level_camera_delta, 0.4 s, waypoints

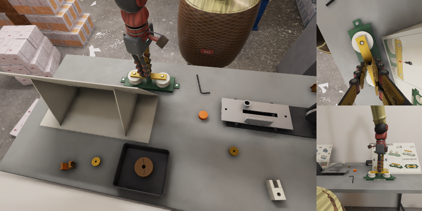R -80 494 432, 1 100 1, -46 1 -89, 16. Camera 567, -6 87 49, 100 7 0

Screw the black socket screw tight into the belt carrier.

R499500494499391499500
